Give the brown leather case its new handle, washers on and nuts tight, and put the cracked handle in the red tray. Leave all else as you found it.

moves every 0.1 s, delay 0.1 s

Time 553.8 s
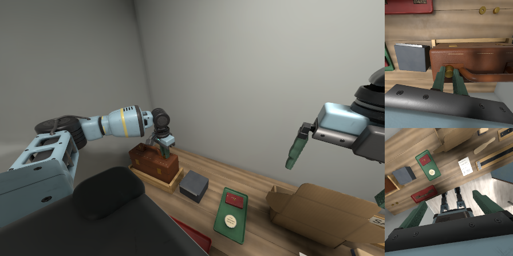C531 R561550289500600500579500439110e609514231 L466614374500600500424500565019e401554333

hold
L500500500500491500510
L500500500500480500507
L500499500500464500500
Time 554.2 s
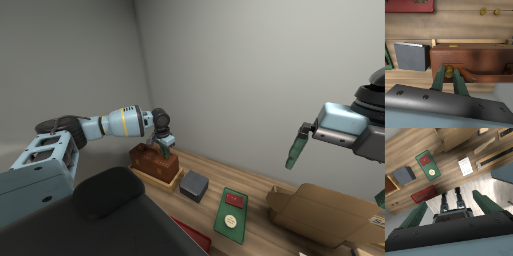C531 R561550289500600500579500439110e609514231 L466614374500600500419500558028e401554333

L500499500500451500500e499497500
L500499500500445500500
L500499500500443500500
L500498500500443500500
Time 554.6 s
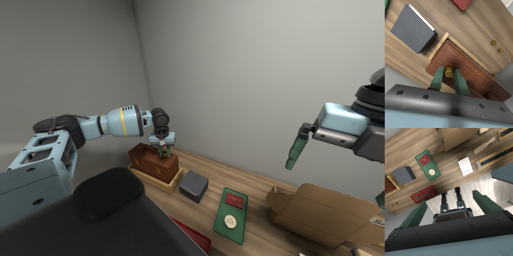C531 R561549288500600500579500439110e609514231 L465613374500600500401500489026e400554333

L500499500500444500500
L500499500499444500500
L500499500499443500500
L500499500500443500500e500497500
